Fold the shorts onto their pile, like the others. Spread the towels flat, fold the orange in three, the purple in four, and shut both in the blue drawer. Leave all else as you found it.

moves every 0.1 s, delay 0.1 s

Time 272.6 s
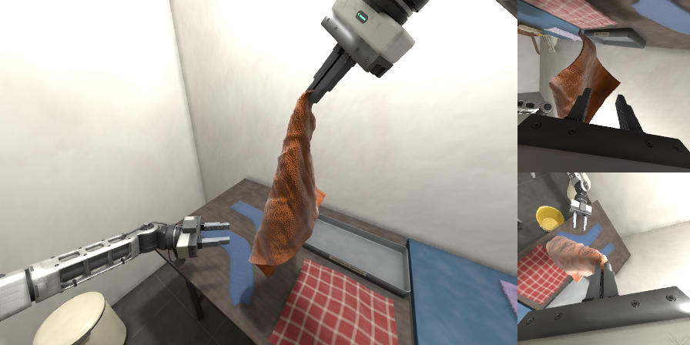C528 R526507336454580539459442570003e594510279 L481600343598509517483500599044e392572275 E512528

R500500499500492499500
R500500499500492500500
R500500499500491500500
R500500499500491500500
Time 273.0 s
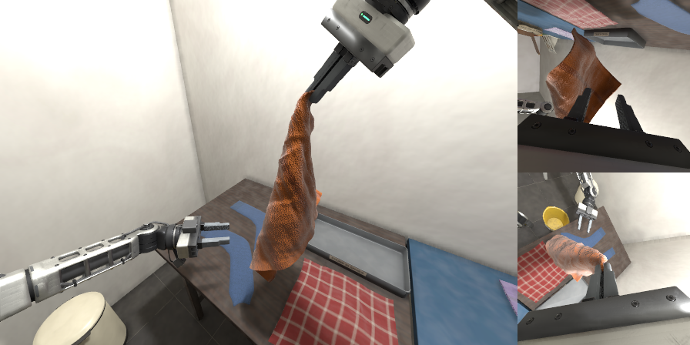C528 R526507335450580533450442565003e593511280 L481600343598509517483500599044e392572275 E512528

R500499499500492500500
R499500498500492500500
R499500498500492500500
R500500499500493500500
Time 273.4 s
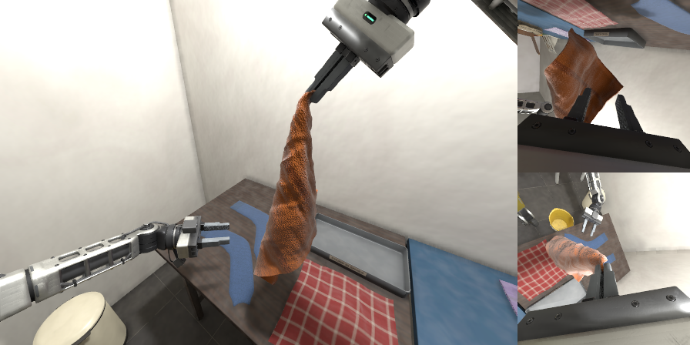C528 R526507335446580526443442558003e592512281 L481600343598509517483500599044e392572275 E512528

R500499500500495500500
R500500500500497500500
hold
hold
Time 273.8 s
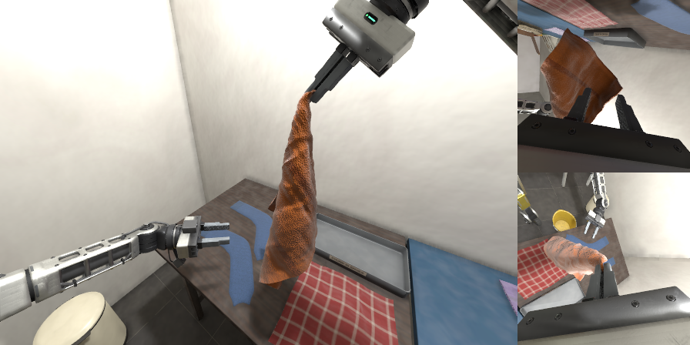C528 R526507335445580524440442556003e591512282 L481600343598509517483500599044e392572275 E512528

hold
hold
hold
hold
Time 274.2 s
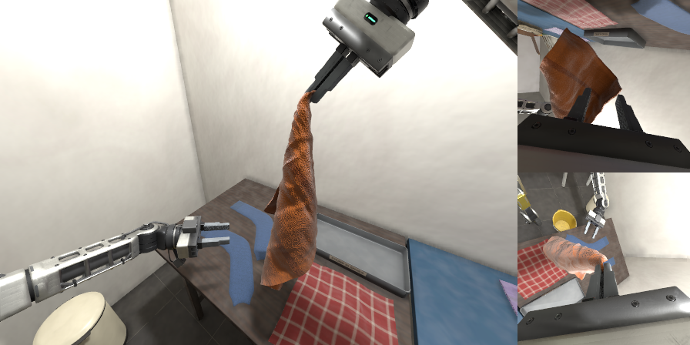C528 R526507335445580524440442556003e591512282 L481600343598509517483500599044e392572275 E512528

hold
hold
hold
hold
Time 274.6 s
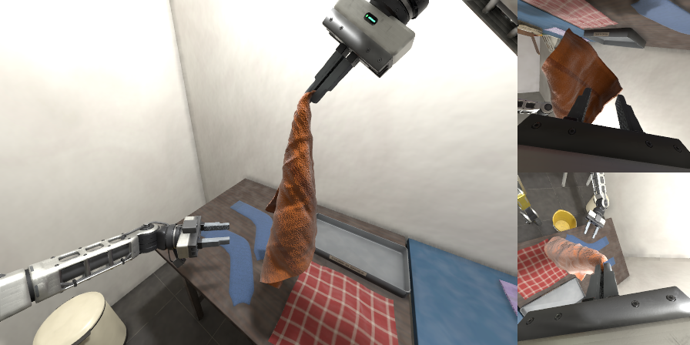C528 R526507335445580524440442556003e591512282 L481600343598509517483500599044e392572275 E512528

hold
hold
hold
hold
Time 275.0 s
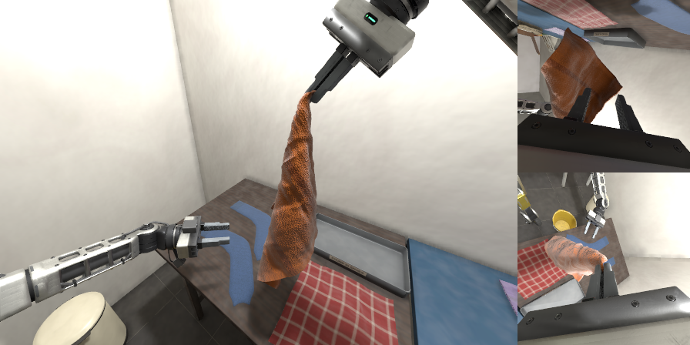C528 R526507335445580524440442556003e591512282 L481600343598509517483500599044e392572275 E512528

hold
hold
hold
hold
